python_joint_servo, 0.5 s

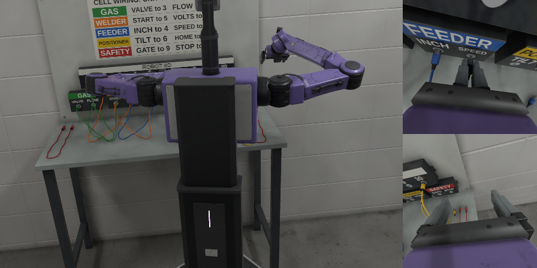R joints 99 72 102 125 45 76 25, 556 -224 1108, 79 18 -59, 23 -97 0, 94. L joints 89 70 81 121 18 80 56, 568 302 910, 68 17 -71, 25 -97 0, 14. Torso joints 702. Base. Camera -1446 -211 1628, 90 16 -41, 15 -99 -6
right.servo_j([1.721, 1.251, 1.775, 2.186, 0.791, 1.327, 0.442])
right.gripper.move(0.094)
left.servo_j([1.553, 1.214, 1.416, 2.110, 0.316, 1.390, 0.973])
left.gripper.move(0.014)
torso.move(0.702)
base.move(0.000, 0.000, 0.000)

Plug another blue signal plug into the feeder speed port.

right.servo_j([1.719, 1.242, 1.772, 2.176, 0.790, 1.327, 0.440])
left.servo_j([1.523, 1.177, 1.458, 2.025, 0.356, 1.362, 0.931])
left.gripper.move(0.000)
base.move(0.000, 0.000, 0.001)
